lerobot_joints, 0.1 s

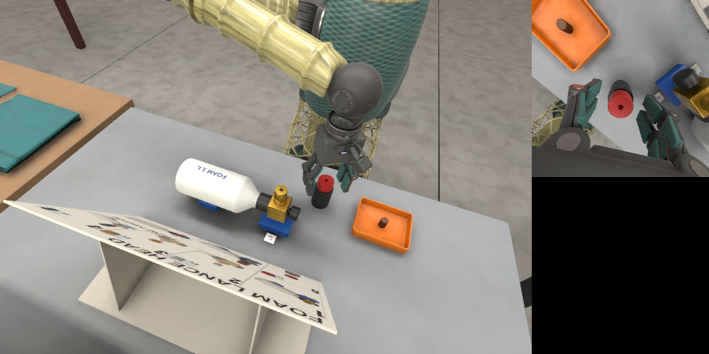R joints 119 26 71 104 114 79 44, 679 26 80, 0 0 -100, 48 -88 0, 69. Torso joints 479. Camera 1109 20 563, -62 -20 -76, -34 94 4
{"j1.pos": 118.8, "j2.pos": 25.6, "j3.pos": 71.1, "j4.pos": 104.4, "j5.pos": 113.8, "j6.pos": 78.8, "j7.pos": 43.7, "grip.pos": 62, "t1.pos": 478.8}

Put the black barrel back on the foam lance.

{"j1.pos": 117.0, "j2.pos": 25.6, "j3.pos": 69.8, "j4.pos": 105.5, "j5.pos": 111.5, "j6.pos": 76.6, "j7.pos": 44.6, "grip.pos": 62, "t1.pos": 478.9}
